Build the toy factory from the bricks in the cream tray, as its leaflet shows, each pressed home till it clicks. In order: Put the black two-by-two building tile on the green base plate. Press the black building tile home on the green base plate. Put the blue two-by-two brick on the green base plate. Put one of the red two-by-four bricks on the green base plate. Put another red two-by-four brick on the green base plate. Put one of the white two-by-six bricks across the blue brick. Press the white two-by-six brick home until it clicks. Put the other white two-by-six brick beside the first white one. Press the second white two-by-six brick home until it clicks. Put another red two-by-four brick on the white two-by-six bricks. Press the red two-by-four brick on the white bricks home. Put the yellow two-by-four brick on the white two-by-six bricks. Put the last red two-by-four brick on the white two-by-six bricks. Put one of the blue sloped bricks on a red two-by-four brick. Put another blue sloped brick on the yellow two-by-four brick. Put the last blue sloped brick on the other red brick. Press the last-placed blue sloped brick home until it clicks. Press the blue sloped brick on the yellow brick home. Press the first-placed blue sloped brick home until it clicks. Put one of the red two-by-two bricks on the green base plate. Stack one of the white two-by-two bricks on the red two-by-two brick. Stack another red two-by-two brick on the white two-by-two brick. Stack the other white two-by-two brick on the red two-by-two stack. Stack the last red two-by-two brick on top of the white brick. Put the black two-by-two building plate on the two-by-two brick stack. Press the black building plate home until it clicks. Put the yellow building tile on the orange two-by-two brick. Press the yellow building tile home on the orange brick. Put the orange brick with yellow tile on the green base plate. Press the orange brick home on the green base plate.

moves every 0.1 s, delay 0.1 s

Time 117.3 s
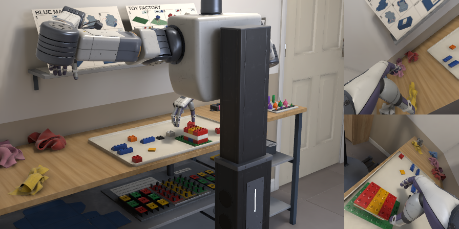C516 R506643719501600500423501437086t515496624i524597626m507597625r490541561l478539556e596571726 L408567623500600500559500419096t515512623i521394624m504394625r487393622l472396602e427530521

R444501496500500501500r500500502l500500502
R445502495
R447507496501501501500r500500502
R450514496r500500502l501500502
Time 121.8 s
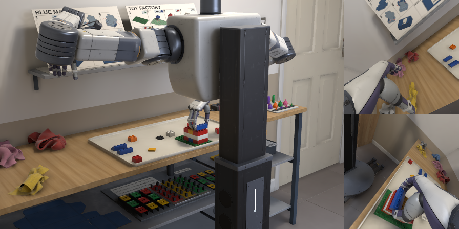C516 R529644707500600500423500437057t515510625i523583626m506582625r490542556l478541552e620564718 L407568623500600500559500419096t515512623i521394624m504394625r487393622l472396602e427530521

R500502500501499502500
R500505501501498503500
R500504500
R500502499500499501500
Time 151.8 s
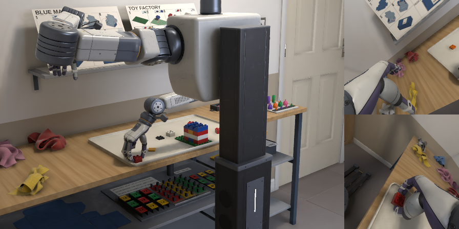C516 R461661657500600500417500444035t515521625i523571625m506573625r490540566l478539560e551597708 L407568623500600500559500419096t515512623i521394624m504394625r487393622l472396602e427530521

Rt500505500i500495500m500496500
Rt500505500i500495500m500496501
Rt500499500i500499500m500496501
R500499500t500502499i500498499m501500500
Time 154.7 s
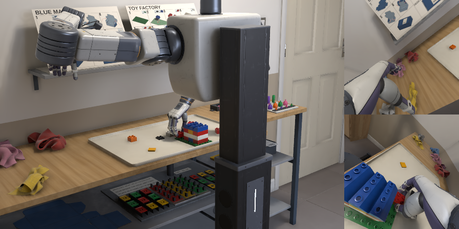C516 R505657724500600500423500437025t515527624i524567626m506567625r489543556l478542551e594578724 L407568623500600500559500419096t515512623i521394624m504394625r487393622l472396602e427530521

R501504500500502500500
R502503500500502500500
R502501501
R501501501
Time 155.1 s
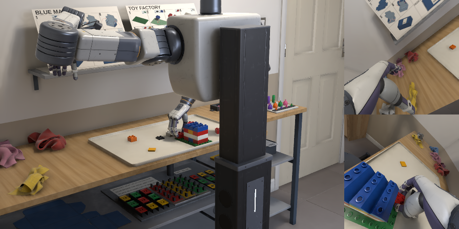C516 R506658724500600500421500439025t515527624i524567626m506567625r489543556l478542551e595578723 L407568623500600500559500419096t515512623i521394624m504394625r487393622l472396602e427530521

R500501502
hold
R499501501
hold
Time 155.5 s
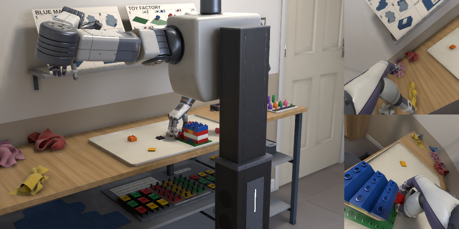C516 R506658724500600500421500438025t516527624i524567626m506567625r489543556l478542551e595578723 L407568623500600500559500419096t515512623i521394624m504394625r487393622l472396602e427530521

R499501500
R500501500
R500502500
R501506500
R501509500
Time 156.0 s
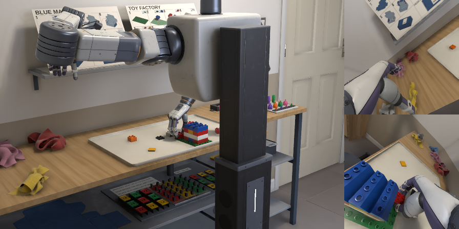C516 R506658724500600500421500438025t516527624i524567626m506567625r489543556l478542551e595579723 L407568623500600500559500419096t515512623i521394624m504394625r487393622l472396602e427530521

R501511500
R500510500
R501509500
hold
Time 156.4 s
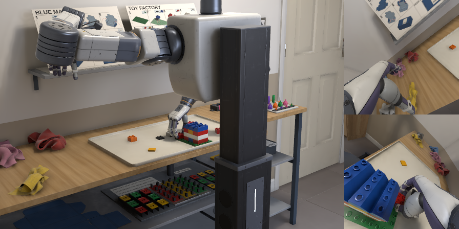C516 R505659724500600500421500439025t516526624i524566625m506567624r489543556l478542551e594579723 L408568623500600500559500419096t515512623i521394624m504394625r487393622l472396602e427530521

R501505500
R501501500
R501501500
hold
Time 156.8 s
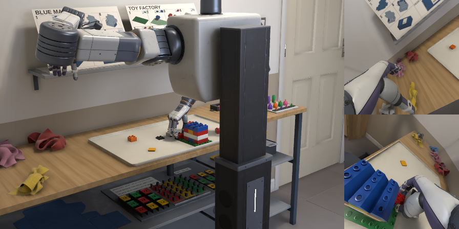C516 R505659724500600500421500438025t515526624i524566625m506567624r489543556l478542551e595579723 L407568623500600500559500419096t515512623i521394624m504394625r487393622l472396602e427530521

hold
R501501500t502527491i498486496m500488496
R501500500t501510498i499495499m500496499
Rt500499500i500501500m500501500
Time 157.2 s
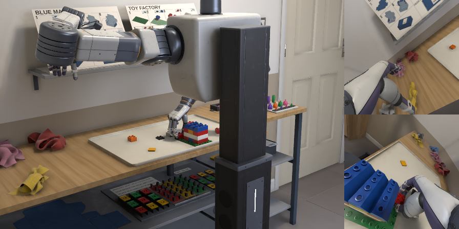C516 R506659724500600500421500438026t515526624i523567626m506567625r489543556l478542551e595579723 L407568623500600500559500419096t515512623i521394624m504394625r487393622l472396602e427530521

R500498501t500497500i500503500m500503500
R498491503t500495500i500504500m500504500
R493484507t500487500i500513500m500514500r500500503l501498503
R485485516500498501500t500489500i500511500m500511500r500499504l500499503
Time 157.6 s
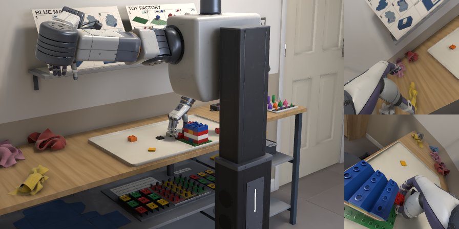C516 R505657725500600500421500439035t515522625i523571626m506572625r489543556l478542551e594578724 L407568623500600500559500419096t515512623i521394624m504394625r487393622l472396602e427530521

R478491524t500494500i500506500m500505500r501498507l501498505e474498506
R478497525500498500500r500499504l500499503
R482500521500498500500t500501500m500499500r500501503
R488503513r500500502l500500502
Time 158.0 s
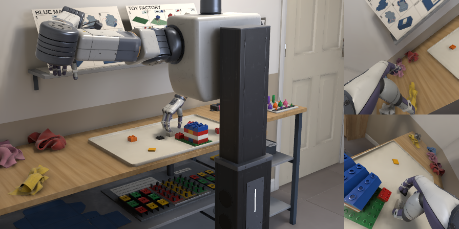C516 R497654734500600500423500436052t515513625i524580626m506580625r490541562l478539556e584578725 L407568623500600500559500419096t515512623i521394624m504394625r487393622l472396602e427530521

R493504507r500500502
R497503503l501500502
Rr500500502
Rl501500501
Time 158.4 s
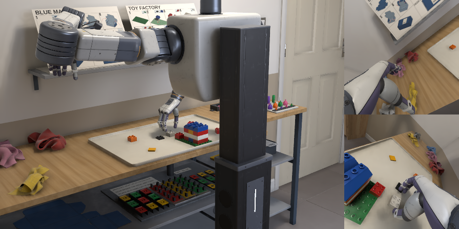C516 R494655737500600500423500436051t515514625i524580626m506580625r490541565l479539559e581579725 L407568623500600500559500419096t515512623i521394624m504394625r487393622l472396602e427530521

Rr500499501
R501502500t500505500i500495500m500495500l500500501
R501510500
R501517500500499500500t500505500i500494500m500495500
R500516500t500504500i500494500m500495500
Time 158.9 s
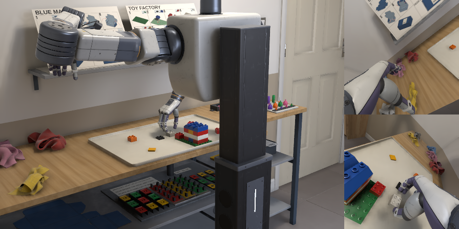C516 R495658737500600500423500436042t515518625i524575626m506575625r490540566l478539560e579581724 L407568623500600500559500419096t515512623i521394624m504394625r487393622l472396602e427530521

R499509501t500504500i500493500m500495500
Rt500504500i500493500m500495500
Rt500505500i500493500m500495500
Rt500505500i500493500m500495500
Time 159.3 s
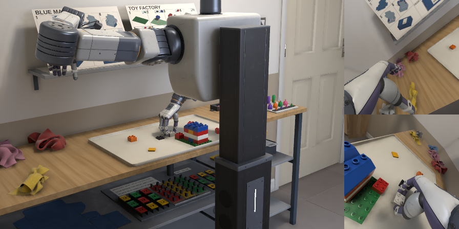C516 R495661738500600500424500435031t515522625i524567626m506569625r490540566l478539560e578582724 L407568623500600500559500419096t515512623i521394624m504394625r487393622l472396602e427530521

Rt500500499i500498499m500495500
Rt500503499i500496499m500499500
Rt501517496i499491497m500495498r500500499l501500499
Rt503531491i498485495m499490495r500500497l501500497
